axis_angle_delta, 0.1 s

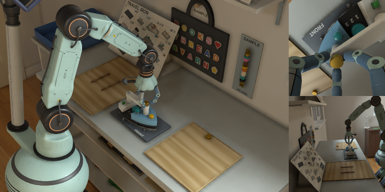R 360 -87 139, 0 0 -100, 92 39 0, 30, tips 0 -23 147, 20 11 147, -20 12 146. Base. Camera -560 -1107 1261, 52 58 -62, 75 -66 0

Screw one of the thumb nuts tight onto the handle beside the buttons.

position: 0.0 0.0 0.0; rotation: 0.00 0.00 1.00 27.3; gripper: 3.0; thumb: 0.0 0.1 0.0; index: -0.1 0.0 0.0; middle: 0.0 0.0 0.0
